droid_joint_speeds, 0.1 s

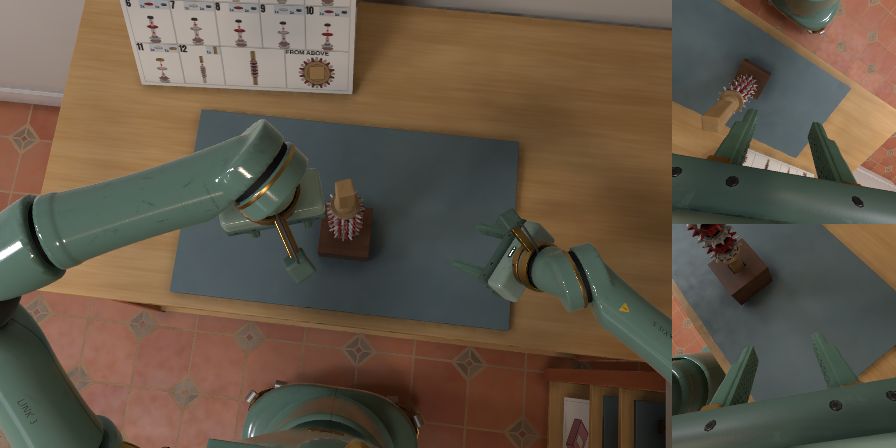R joints 106 67 -101 123 -101 58 -27, 473 -196 169, 27 51 -82, 89 -45 2, 59. L joints 148 22 -108 95 -82 110 -132, 429 84 384, -1 1 -100, -32 95 1, 55. Torso joints 279. Base. Camera 274 -21 1125, 21 5 -98, 13 -99 -2

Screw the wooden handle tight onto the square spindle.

done
